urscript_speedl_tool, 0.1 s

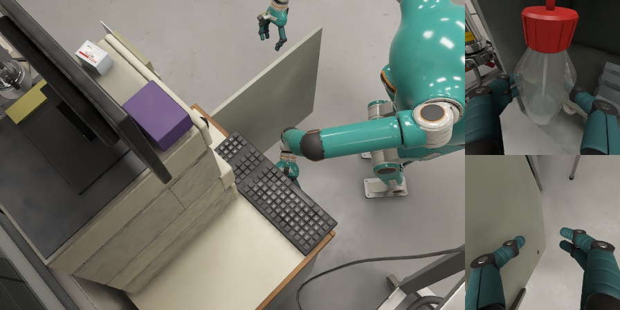R -17 1573 1040, -21 92 -34, -59 15 79, 55, tips 0 -37 145, 12 36 146, -12 36 146. L 1 1722 466, -17 38 -91, -98 1 19, 66, tips 0 44 145, 12 -39 146, -12 -39 146. Camera 2378, -10 93 35, 99 10 0

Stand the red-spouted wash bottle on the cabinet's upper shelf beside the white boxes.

speedl(in_tool([0.000, 0.000, 0.000, 0.00, 0.00, 0.00]), a=5) # right
rq_move(143) # right
set_thumb([0.000, 0.000, 0.000]) # right
set_index([0.000, 0.000, 0.000]) # right
set_middle([0.000, 0.000, 0.000]) # right
speedl(in_tool([0.057, 0.174, 0.148, -0.06, -0.06, 0.00]), a=5) # left
rq_move(152) # left
set_thumb([0.000, 0.000, 0.000]) # left
set_index([0.000, 0.000, 0.000]) # left
set_middle([0.000, 0.000, 0.000]) # left
